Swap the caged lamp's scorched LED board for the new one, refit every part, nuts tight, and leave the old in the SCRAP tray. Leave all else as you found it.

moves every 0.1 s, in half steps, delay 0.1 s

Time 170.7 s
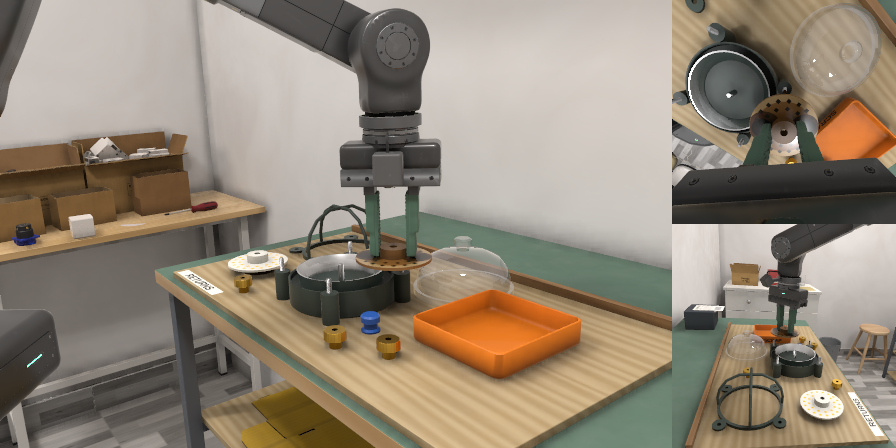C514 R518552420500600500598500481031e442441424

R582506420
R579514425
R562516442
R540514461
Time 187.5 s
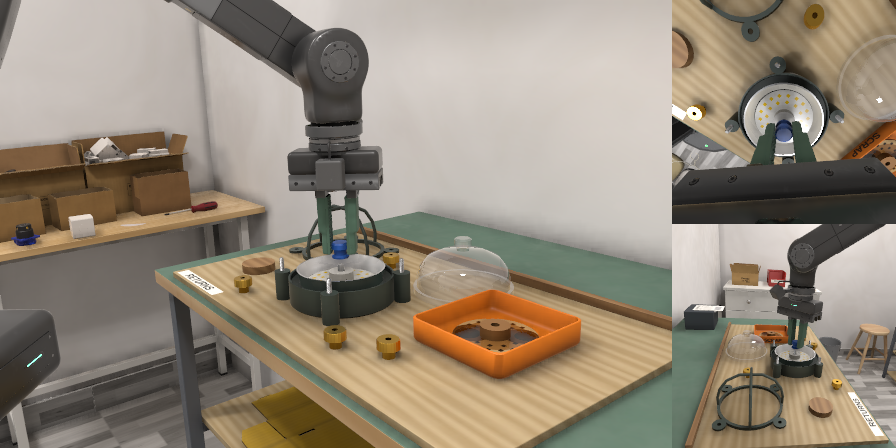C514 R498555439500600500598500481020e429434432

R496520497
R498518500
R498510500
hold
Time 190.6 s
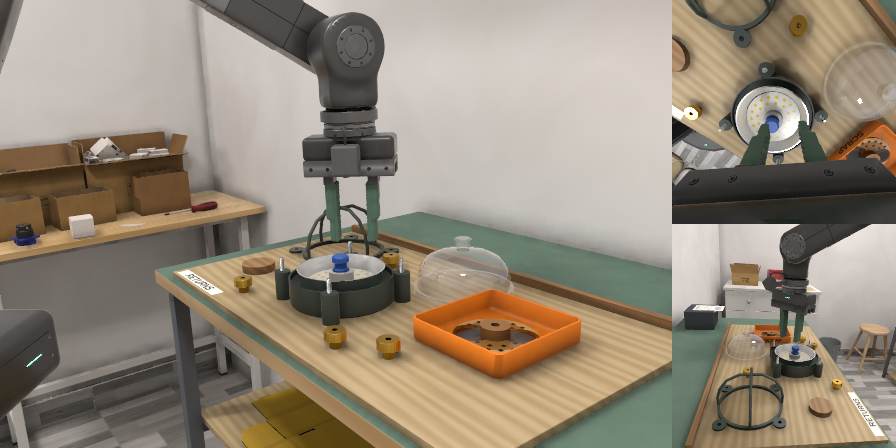C514 R507550439500600500598500481036e433436432

R603490505
R601492504
R595494503
R577494504
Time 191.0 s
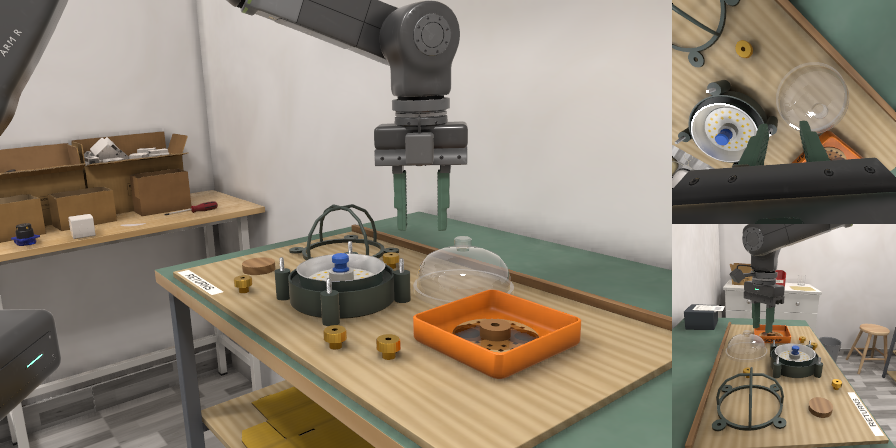C514 R529548441500600500598500481039e447448434

R553496502
R528496501
hold
hold
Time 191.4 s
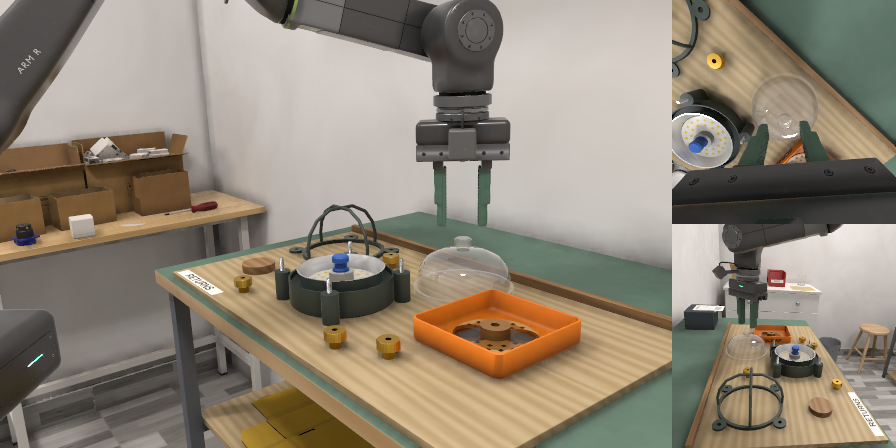C514 R537548441500600500598500481039e452453434

R498498498
hold
R498506498
R498520500
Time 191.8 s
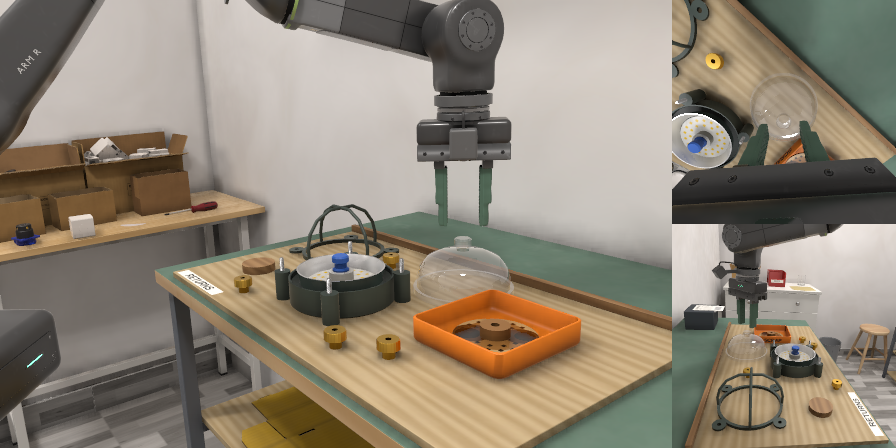C514 R537548441500600500598500481039e452453434

R498528500
R498528500
R498520498
R498508498
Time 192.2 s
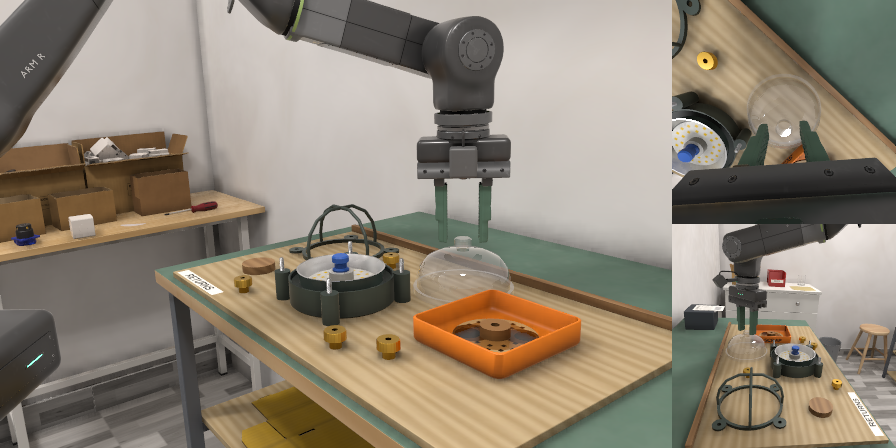C514 R537554441500600500598500481039e454456435

hold
hold
R498498500500500500494
hold
hold
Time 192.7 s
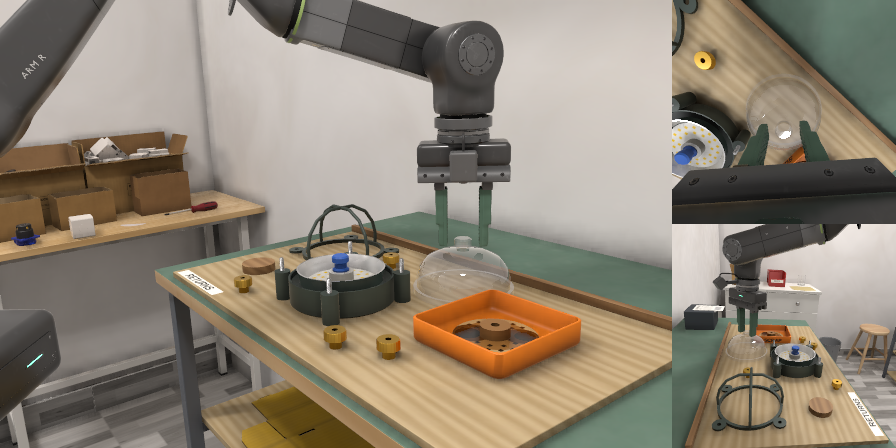C514 R537554441500600500598500481037e454456435

hold
R498498498500500500494
hold
R498498500500500500494
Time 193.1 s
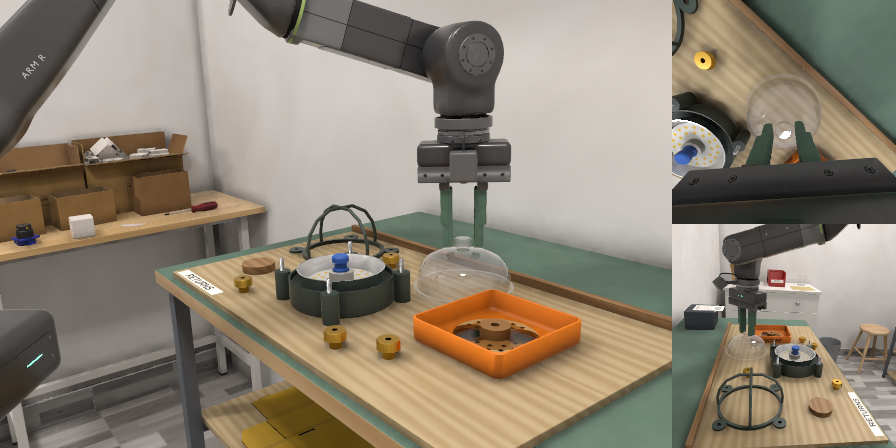C514 R537554441500600500598500481027e454456435

hold
R498498500500500500494
hold
R498498500500500500494
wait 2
R498472498
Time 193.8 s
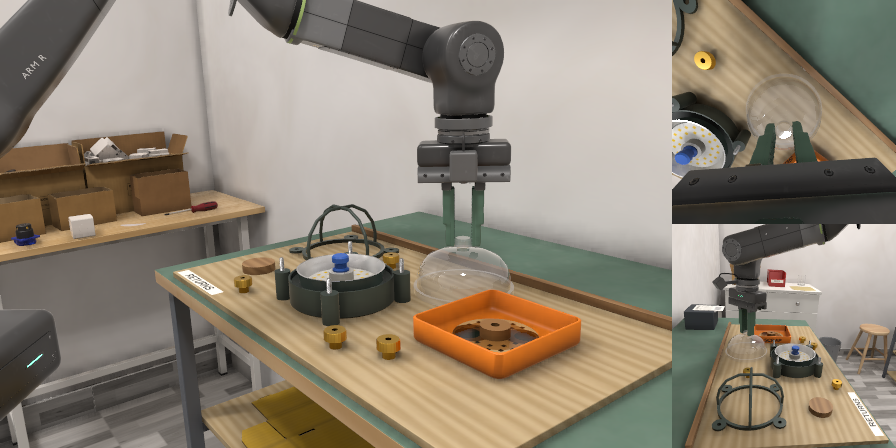C514 R537554441500600500598500481021e454456435

R496444499
R486416497
R472408497
R452426495
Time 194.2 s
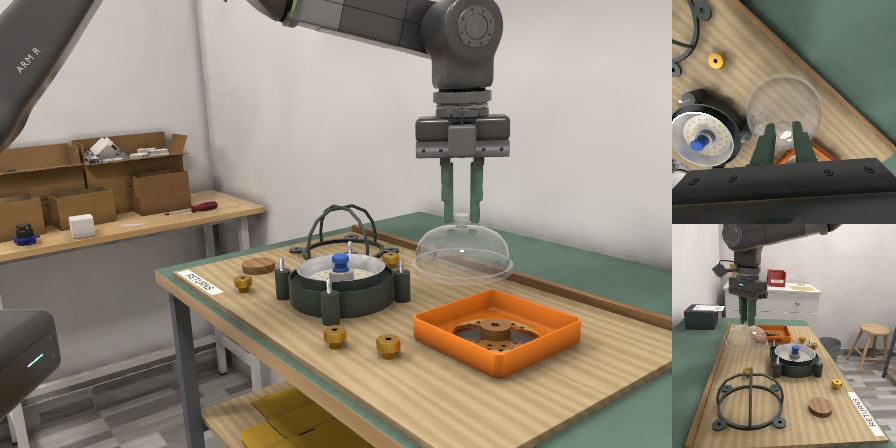C514 R536541441500600500598500481021e447449433

R430458495
R408484493
R394500493
R389510494
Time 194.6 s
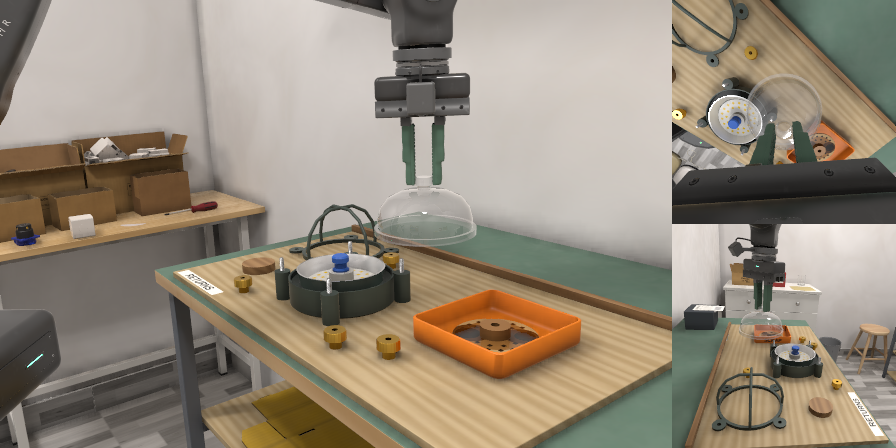C514 R522534440500600500598500481021e437439432

R398514493
R420512493
R448508496
R474502499
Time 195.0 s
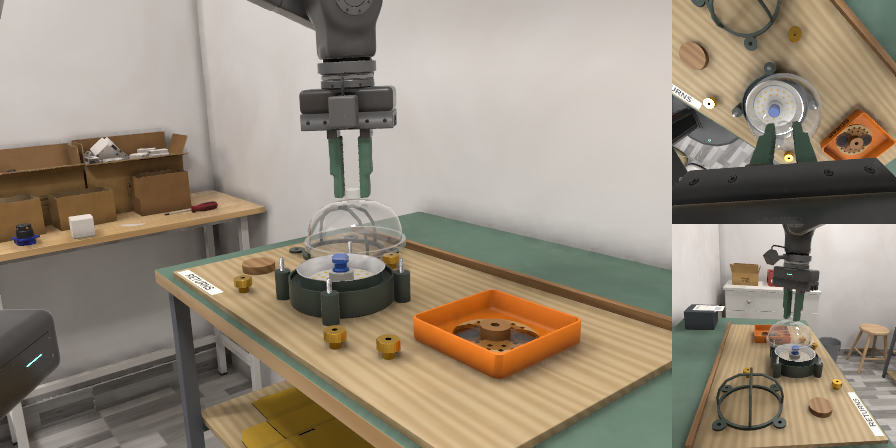C514 R500537439500600500598500481021e421429429

R490498498
hold
hold
hold
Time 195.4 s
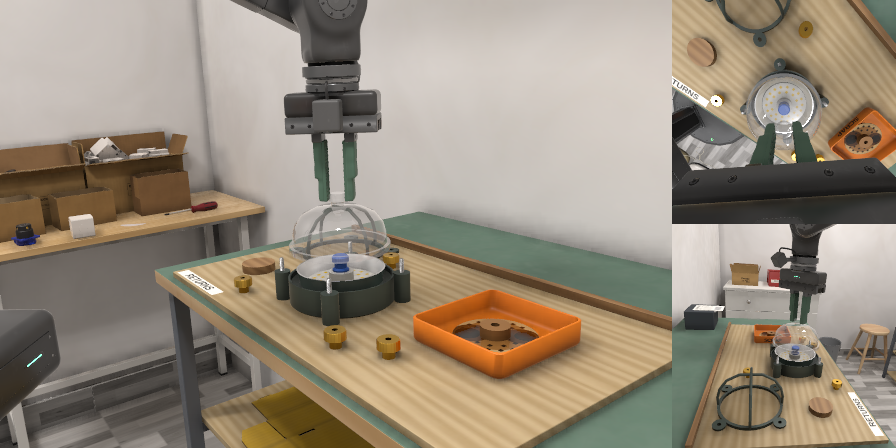C514 R498537439500600500598500481021e421428429

R498498500
R498504500
R498516498
R498524498
R498524498
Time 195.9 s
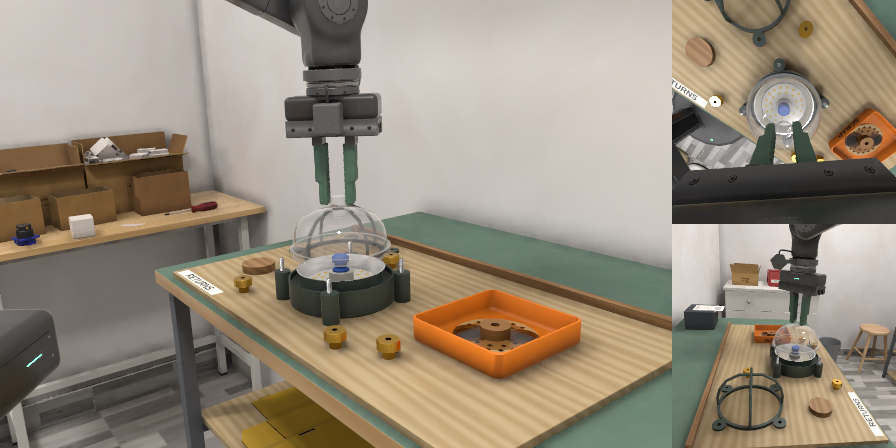C514 R498539439500600500598500481021e422429429

R496520499
R496516499
R498516500
R498520498
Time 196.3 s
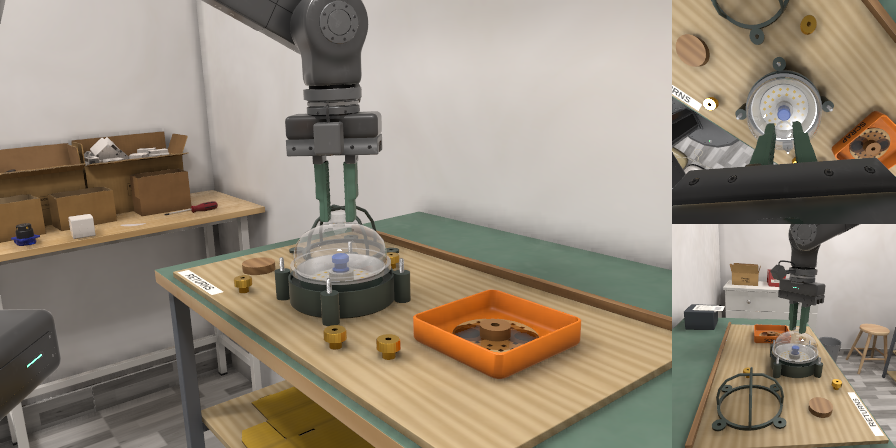C514 R498545439500600500598500481021e424431430

R498516498
R498506500
hold
hold
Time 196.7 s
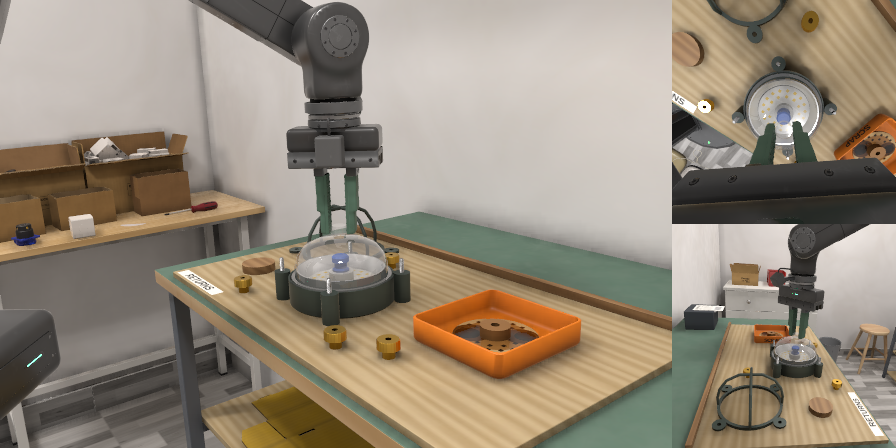C514 R498548438500600500598500481021e426431431

hold
R498500500500500498517
hold
hold
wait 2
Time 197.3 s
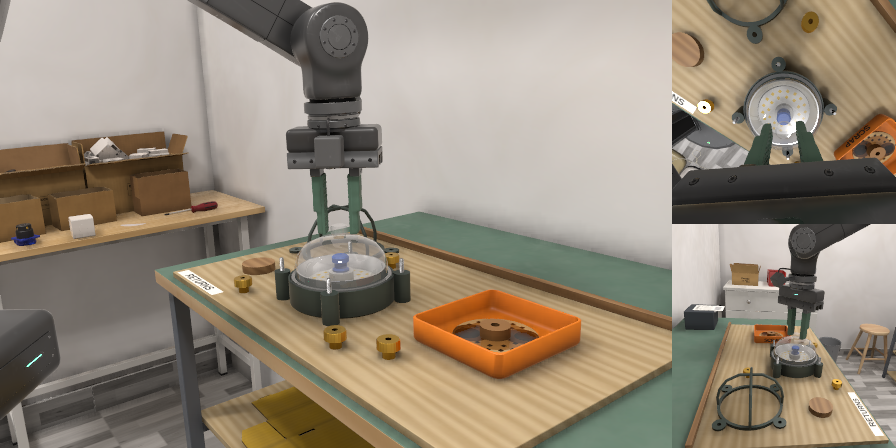C514 R498548439500600500598500481038e426431431

hold
R498488498
R498468498
R497462514502500500508
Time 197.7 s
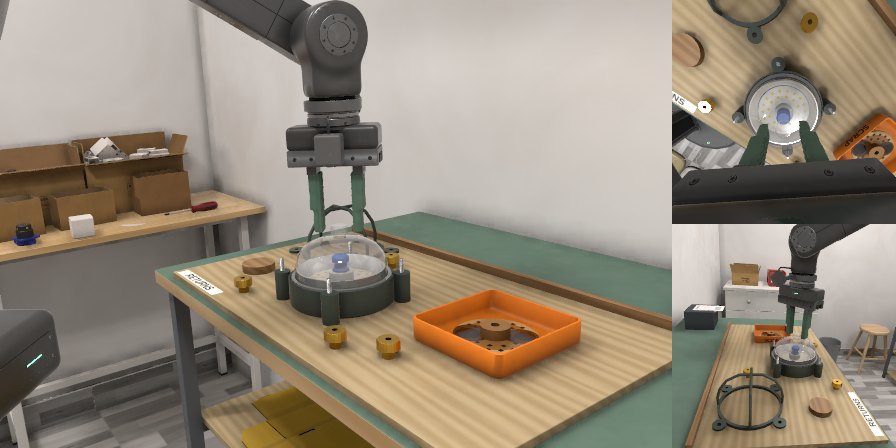C514 R498545438501600500598499481038e424430430

R498474542
R500490577
R501500606
R500508620
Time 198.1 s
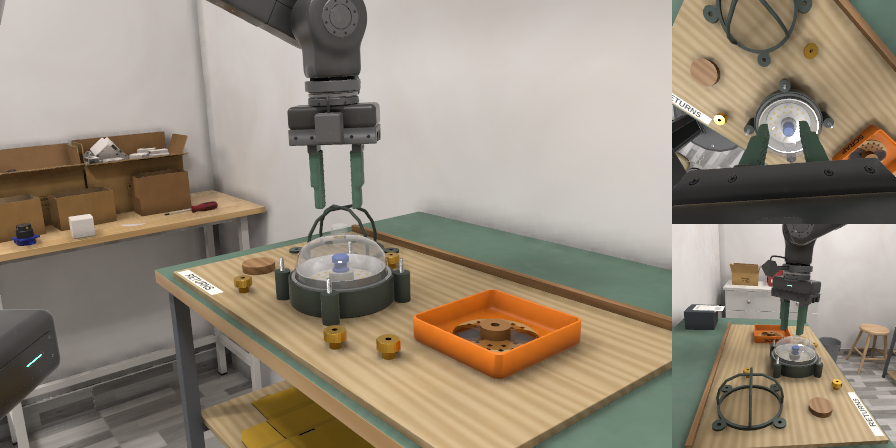C514 R498542454500600500598500481046e423431436

R499512624500500500500
R500512620
R499512616
R499508595
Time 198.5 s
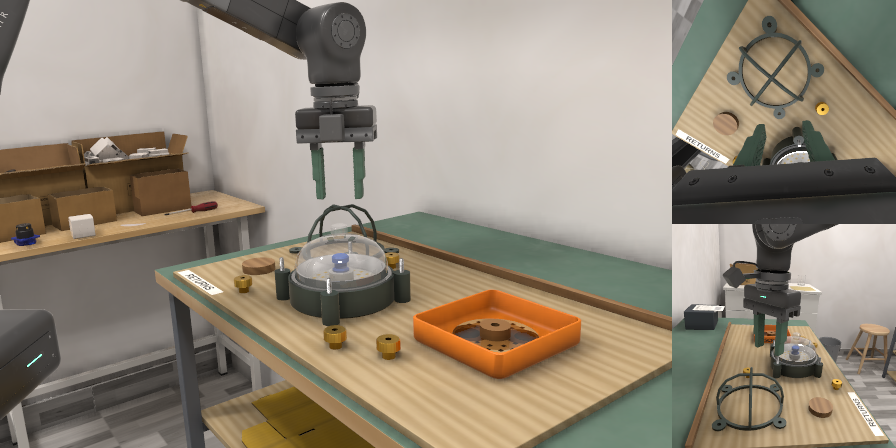C514 R499544478500600500598500481046e425436446

R498504565
R498502532
R500500510
hold
